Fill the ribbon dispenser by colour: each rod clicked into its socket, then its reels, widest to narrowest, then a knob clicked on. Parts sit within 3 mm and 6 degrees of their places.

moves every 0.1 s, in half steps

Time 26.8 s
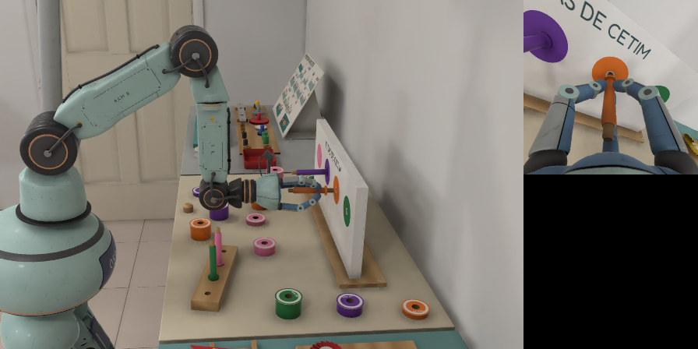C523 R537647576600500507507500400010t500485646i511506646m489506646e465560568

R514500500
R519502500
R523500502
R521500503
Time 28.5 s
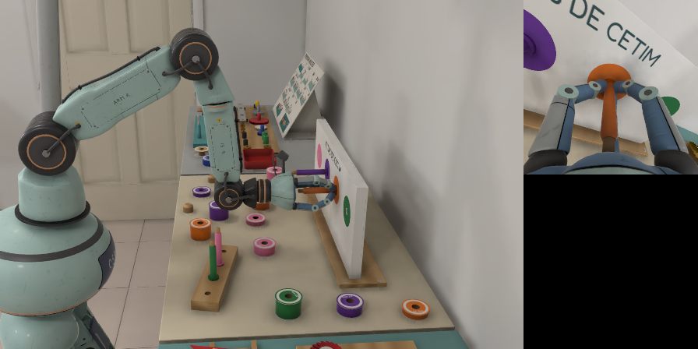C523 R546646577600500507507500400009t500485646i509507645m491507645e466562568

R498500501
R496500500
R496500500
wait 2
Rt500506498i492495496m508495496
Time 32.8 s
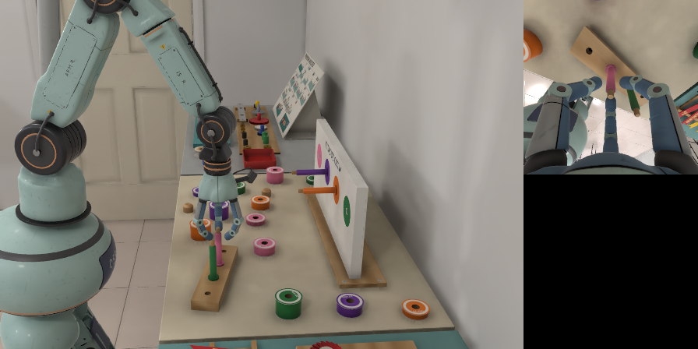C523 R479660540500600500507500400031t500477646i520512647m480512647e430526549

R500566500500500500500
R500546500
R500528500
R500514500
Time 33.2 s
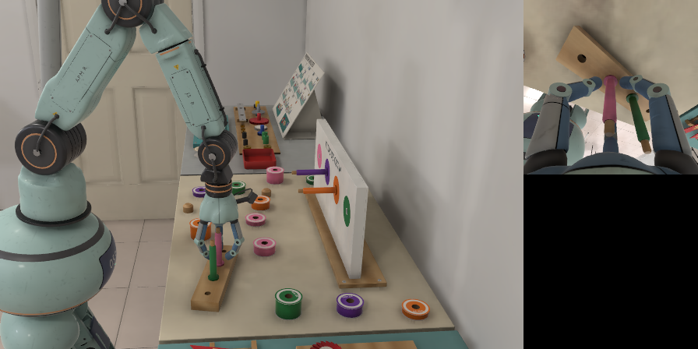C523 R479670540500600500507500400031t500477646i520512647m480512647e439532547

hold
hold
hold
Rt500504500i495497500m504497500
hold
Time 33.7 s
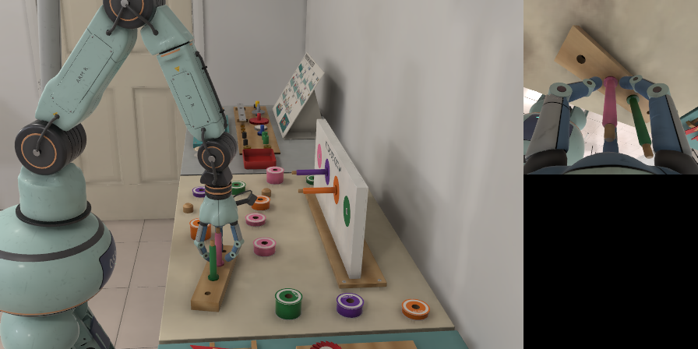C523 R479671540500600500507500400029t500478646i519511647m480511647e439532547

Rt500504501i495497500m505497500
Rt500504501i495497500m505498500
Rt500505500i495497500m505498500
Rt500506500i495497500m505497500
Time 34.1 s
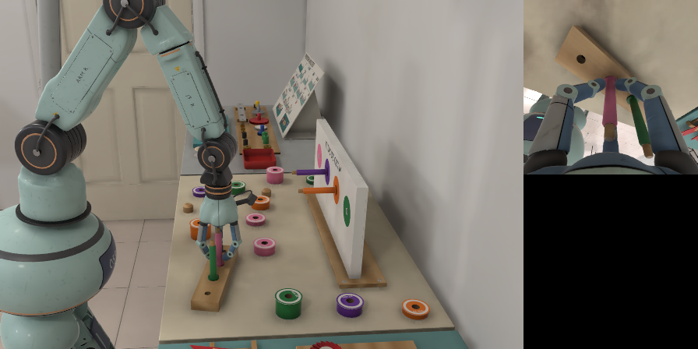C523 R479671540500600500507500400016t500483647i513508647m486508647e439532547

Rt500506500i495497500m505497500
Rt500501499i498499499m502499499
Rt500505497i492495495m508495495
Rt500510494i486492491m514492491
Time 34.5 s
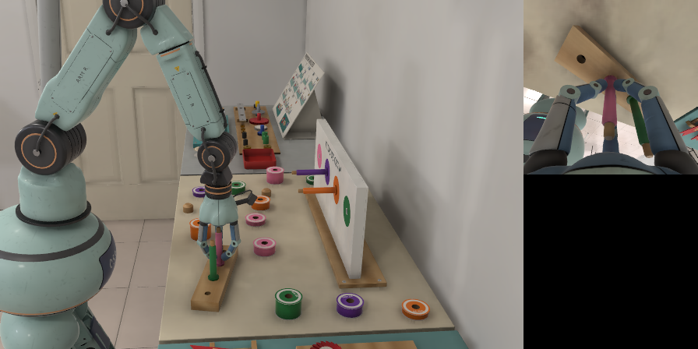C523 R479671540500600500507500400012t500486647i511506647m488507647e439532547

Rt500514493i483490489m517490489
Rt500513493i484491490
Rm516491490
hold
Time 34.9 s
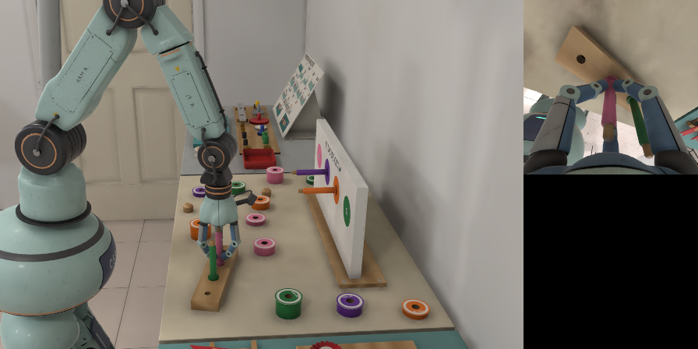C523 R479671540500600500507500400010t500487646i510506646m489507646e439532547

hold
R500484500
R501468502
R507462507501498497500
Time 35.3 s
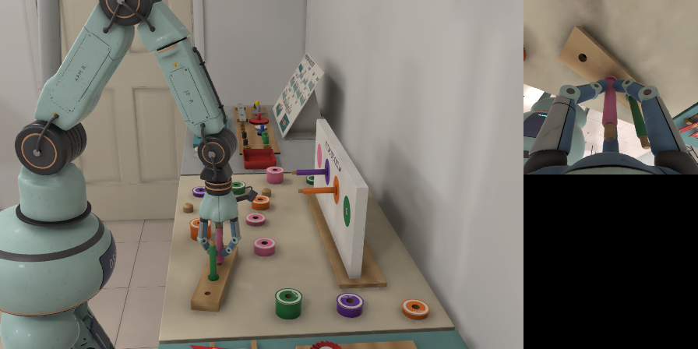C523 R479668540500600500507500400010t500487646i510506646m489507646e436530548

R518466517500496493500
R543478541504490483500
R565488568506486472500
R569490589506484468500
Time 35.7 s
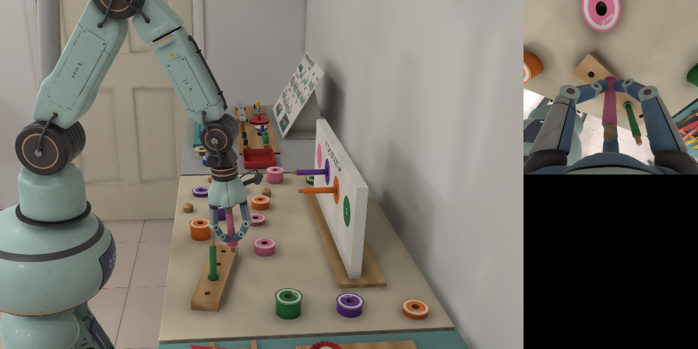C523 R488662549512599503514501401010t500487646i510506646m489507646e433528551

R562488603504482466500
R546486613506482468500
R529482619505482471500
R518480624505486471500
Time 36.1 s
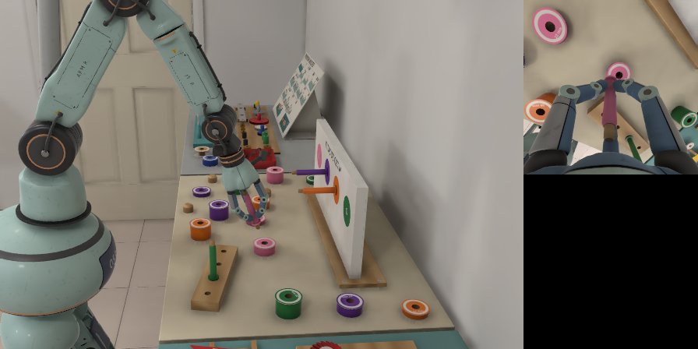C523 R499659573534594509527499404010t500487646i510506646m489507646e432527560

R513482627507490470500
R523484628508496469500
R536488627511502465500
R550492618513506458500
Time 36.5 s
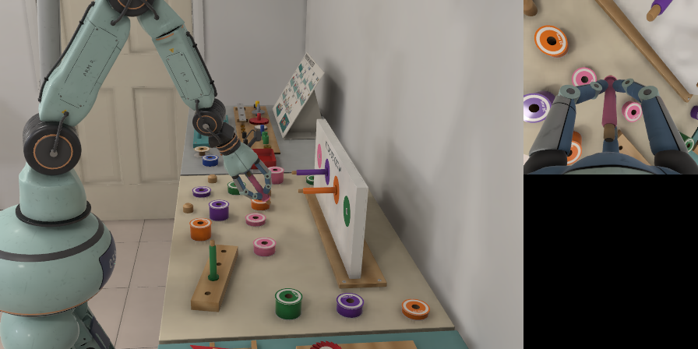C523 R504656600554583515530498405010t500487646i510506646m489507646e432529571

R563492609515510450500
R569492603516512444500
R568490594516514440500
R556486580514514436500
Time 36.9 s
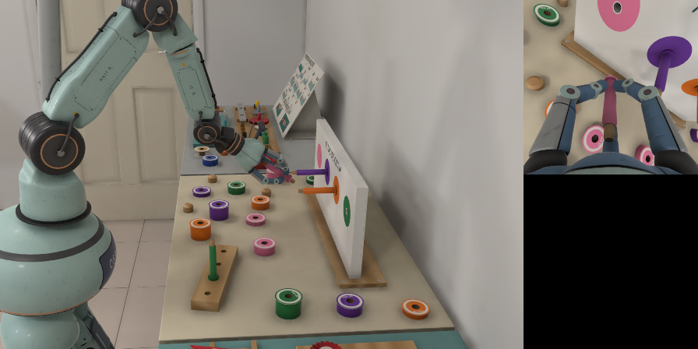C523 R519653622583553517521499402010t500487646i510506646m489507646e440541588

R543484567514514436500
R526484552510512439500
R514486541506512446500
R510490527505510459500
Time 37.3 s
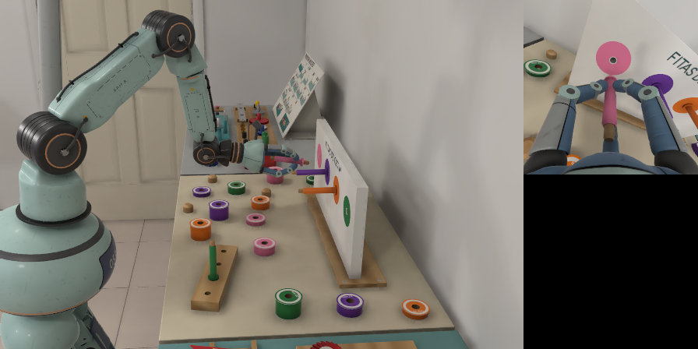C523 R526648634599513511511500401010t500487646i510506646m489507646e446558604

R514494515502506473500
R518498505500502486500
R517500501
R512500500
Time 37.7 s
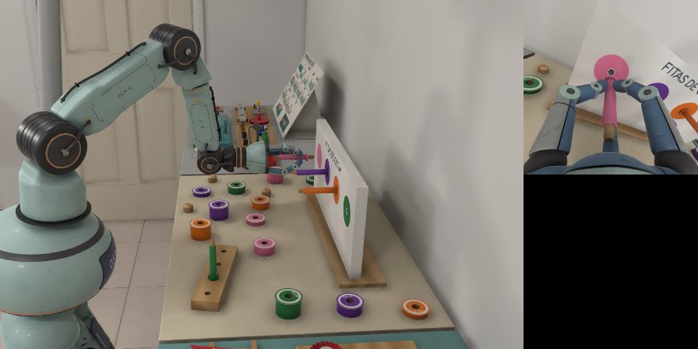C523 R530647636600500508508500400010t500487646i510506646m489507646e449565607

hold
hold
hold
hold
R506498501
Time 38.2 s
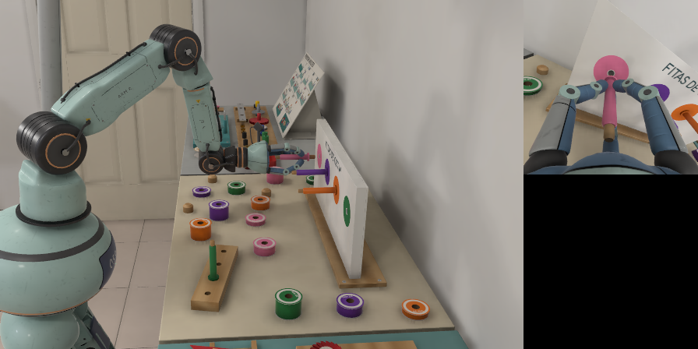C523 R530647636600500508508500400010t500487646i510506646m489507646e449565607

R510496501
R514498500
R516498502
R520500501
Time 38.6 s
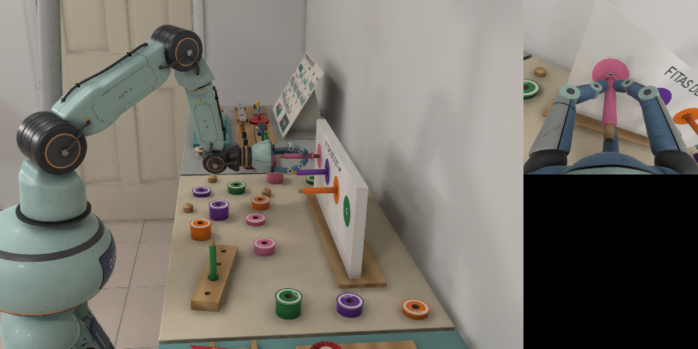C523 R533646637600500508508500400010t500487646i510506646m489507646e450566606

R524500501
R524500501
R520500501
R517502501
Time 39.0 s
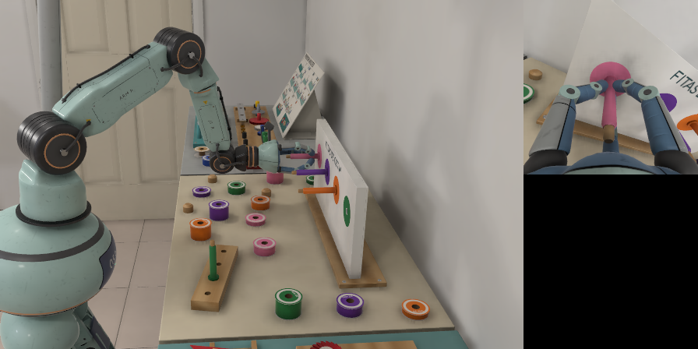C523 R538646637600500508508500400009t500487646i510506646m489507646e452567605

R517500501
R524500501
R528500503
R533500503
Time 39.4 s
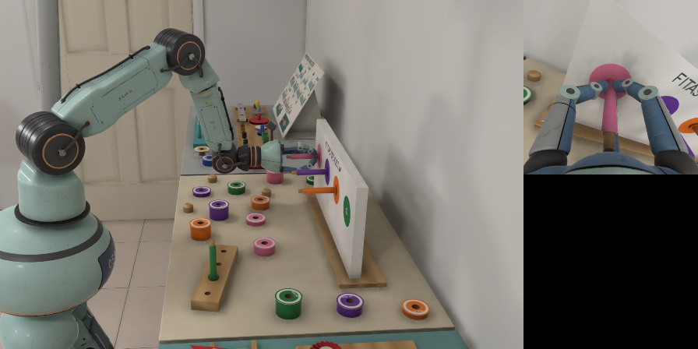C523 R540646637600500508508500400009t500488645i510505646m489509646e452568605

R530502502
R523502502
hold
hold
R518502503
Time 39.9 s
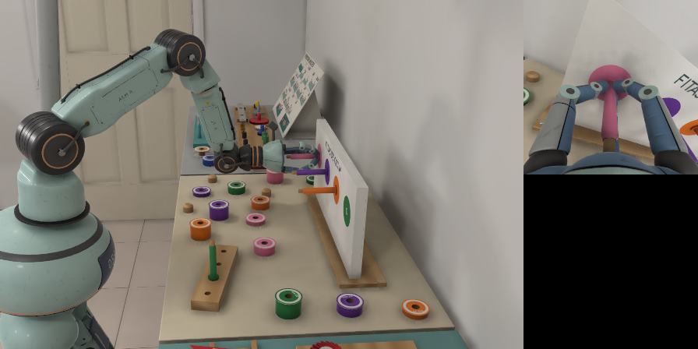C523 R541646637600500508508500400009t500487645i510505645m490509645e453568605

R513502501
R507502500
R500502500
R497502499
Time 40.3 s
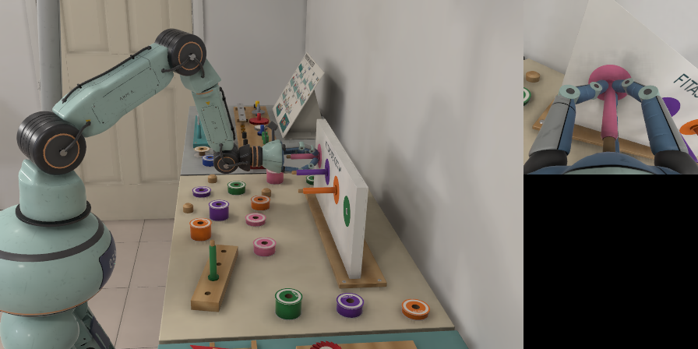C523 R540646637600500508508500400009t500487646i510505646m490509646e453568605

R496500500
hold
R497502499
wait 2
Rt500506497i492496496m508494496
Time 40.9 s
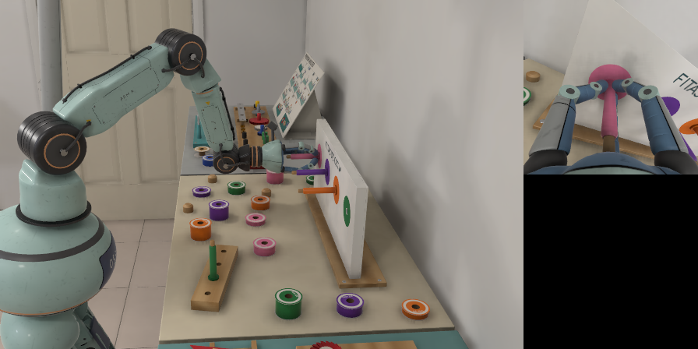C523 R540646637600500508508500400010t500487646i511505646m490509646e452568605

R494500499t500501500i499500500m501500500
R476500499t500498500i502501500m498501500
R451500498t500496499i503502499m497502499
R426500495t500492499i508505499m492503499
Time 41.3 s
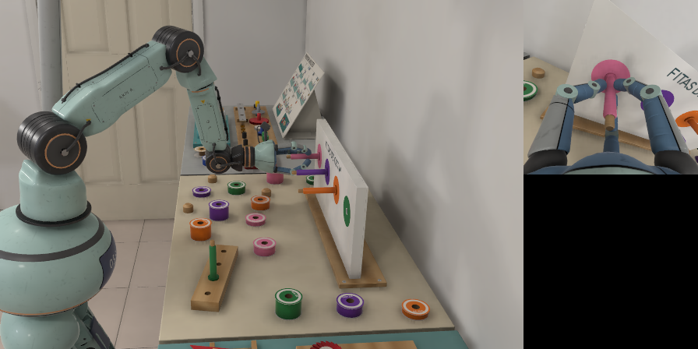C523 R533646637600501509509500400016t500483646i513506646m487510646e451566606

R413498494t500492500i509506500m492503500
R419496493497498502500t500495501i506505501m494501501
R432496487490496511500
R437490462478492526500
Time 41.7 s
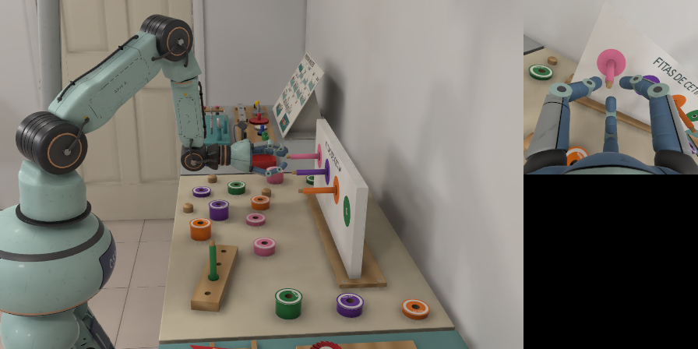C523 R516646634599507511511495401031t500477647i520512646m480512647e444560608

R433484433468490539500
R439486401466490548500
R447494380466492550500
R456502372470496550500
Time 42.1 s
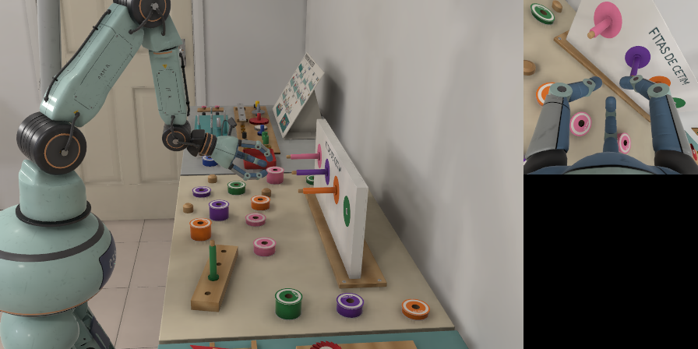C523 R504645612590543512523476406031t500477647i520512647m480512647e434537589

R462504370478498550500
R467504371485500550500
R469504370492504550500
R474500367497506552500
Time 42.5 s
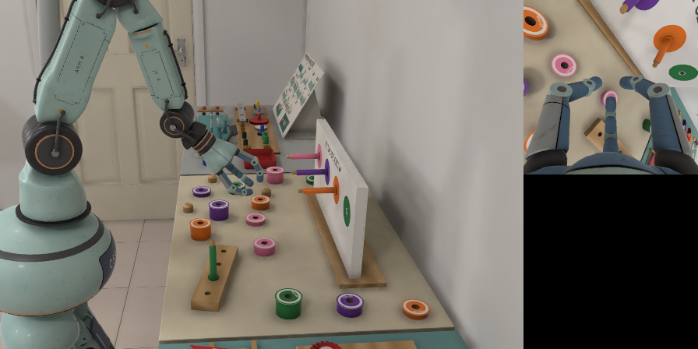C523 R496647583569572506532477408031t500477647i520512647m480512647e423524567

R478494366503508553500
R478486366506512551500
R477482368508516550500
R471484366507520548500
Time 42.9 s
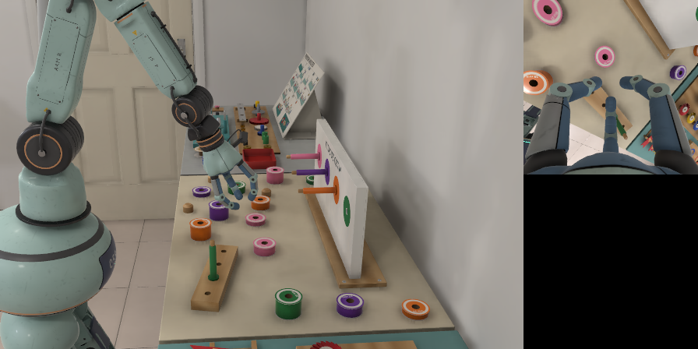C523 R490644556538592505529493404031t500477647i520512647m480512647e413519554

R462486363503524548500
R455486374500526548500
R453490390498526544500
R461502418496520534500
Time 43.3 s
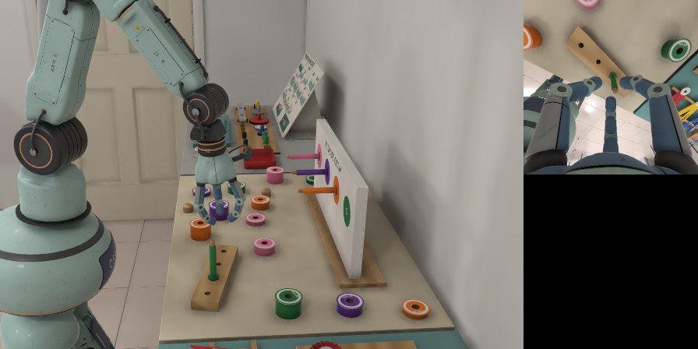C523 R480642530508600502512501401031t500477647i520512647m480512647e415520548

R474514448495514522500
R485522474496508512500
R497520492
R500512500
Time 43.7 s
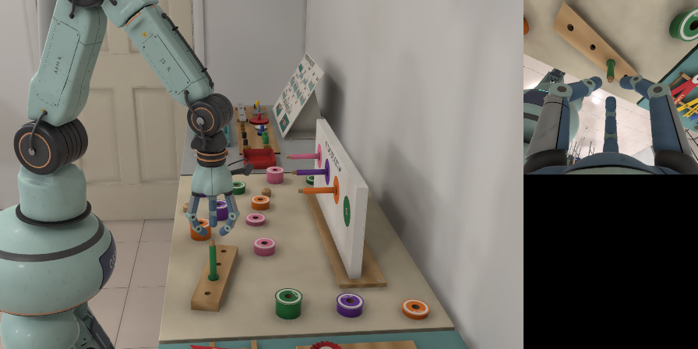C523 R477646525500600500508500400031t500477647i520512647m480512647e420522546

hold
R500500500
hold
hold
R499518498
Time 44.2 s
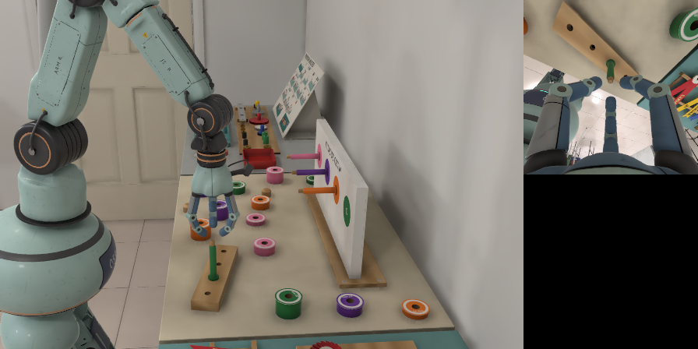C523 R477647525500600500508500400031t500477647i520512647m480512647e420522546

R497538499
R498566501
R500584500
R500580500
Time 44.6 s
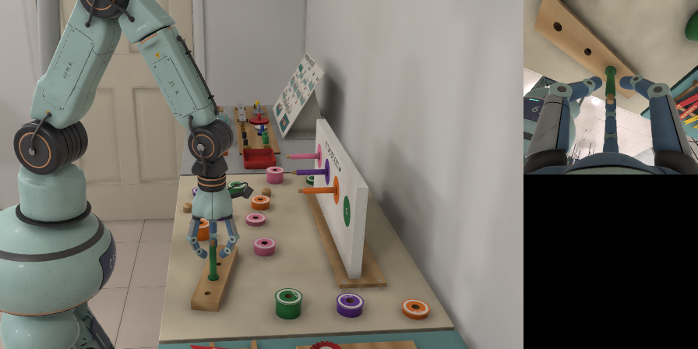C523 R477662525500600500508500400031t500477647i520512647m480512647e430527543

R500564500
R498544501
R497526499
R500512500
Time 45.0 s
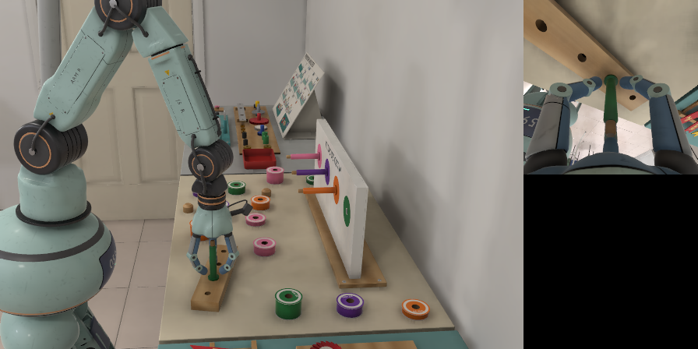C523 R477671525500600500508500400031t500477647i520512647m480512647e438532540

hold
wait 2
Rt500505500i496497500m504497500
hold
Rt500505500i496497500m504497500
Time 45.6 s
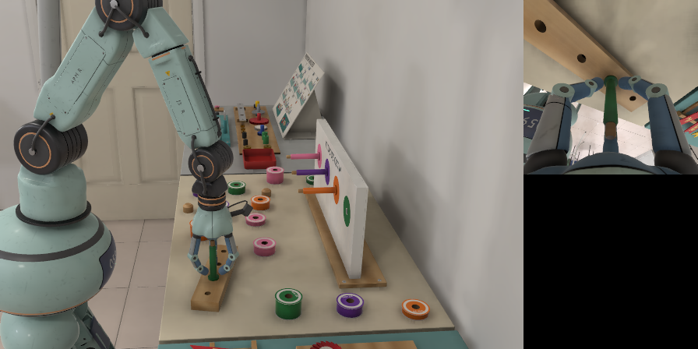C523 R477671525500600500508500400024t500480647i518510647m482510647e438532540

Rt500505500i496498500m505498500
Rt500505500i496498500m505498500
Rt500505500i495498500m505498500
Rt500505500i495497500m505497500
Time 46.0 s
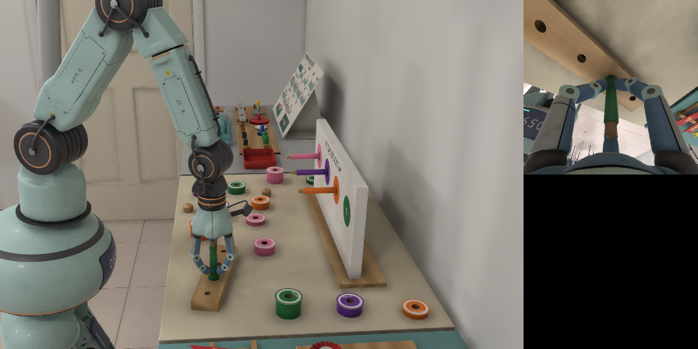C523 R477671525500600500508500400014t500486647i514508647m487508647e438532540

Rt500501500i495497500m501499500
Rt500504497i494497496m506496496
Rt500509495i488493492m513492492
Rt500510495i489494493m513493492
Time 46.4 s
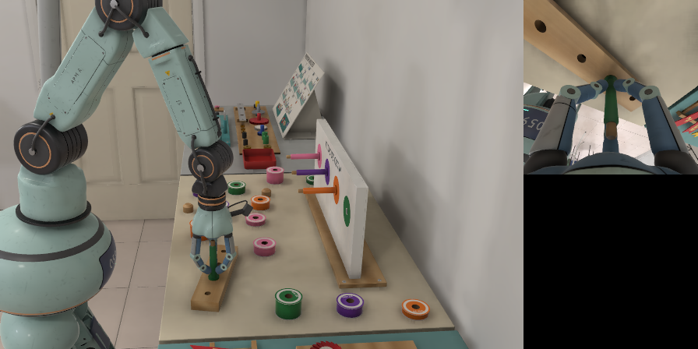C523 R477671525500600500508500400011t500487646i512507646m488507647e438532540

Rm512494493
Ri490494494
hold
hold
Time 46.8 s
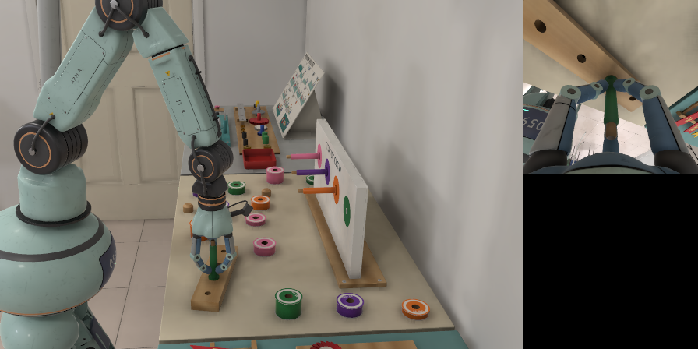C523 R477671525500600500508500400010t500488646i512507646m489507646e438532540

R500482500
R502466499
R510462501498500494500
R523466502494498487500
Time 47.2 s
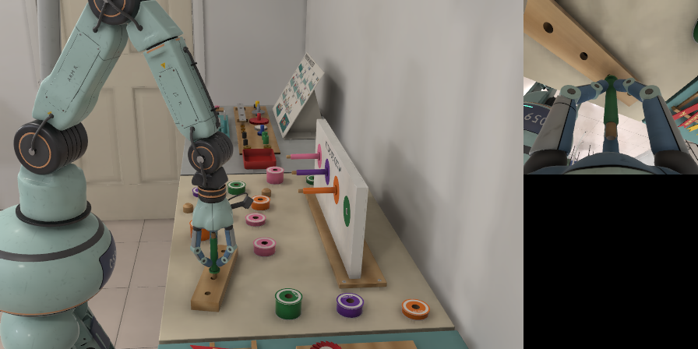C523 R478665525502600499508499400010t500488646i512507646m489507646e434529541

R548480507488498470500
R573492510483496451500
R583494518483494440500i488494493m512493493
R584490524486494433500t500510495i487493492m513492492
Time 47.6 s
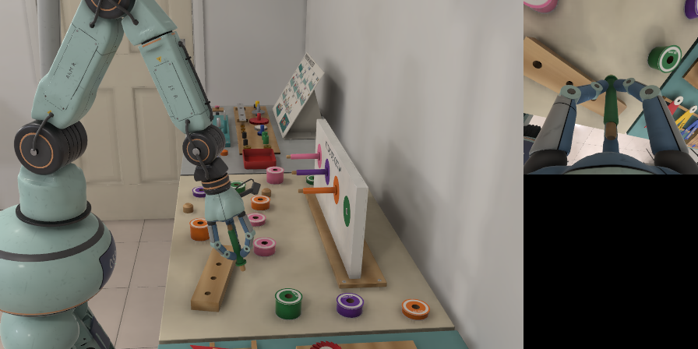C523 R493662528533594490508486401010t500488646i512507646m489507646e431527545

R582486531492492432500t500512494i485492491m515491491
R580482536499490432500
R581480534505490430500i485492491
R580480532510490430500m516491490
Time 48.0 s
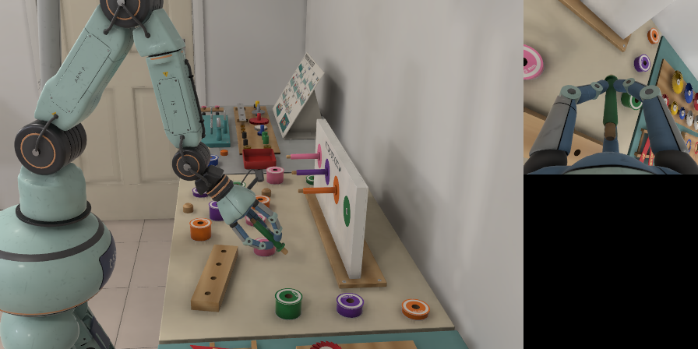C523 R512657535575566492506481402010t500488646i512507646m489507646e440533546

R577480531515490431500
R573476532519492433500
R560474530521492437500
R550476530520492442500
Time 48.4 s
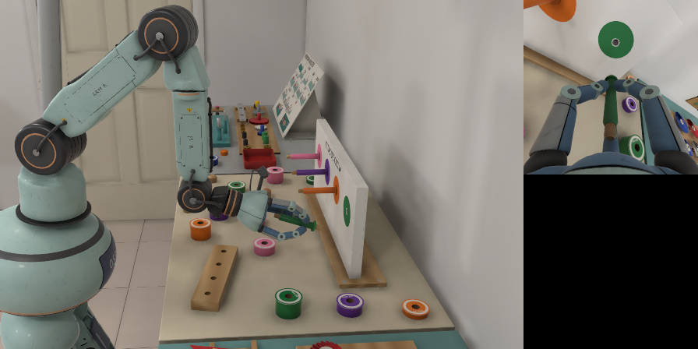C523 R528650542597524503505492400010t500488646i512507646m489507646e458549543

R541480523516494454500
R537486517511496469500
R530494509506498484500t500510495i487493493m513492492
R523500502t500508496i490494494m511494494
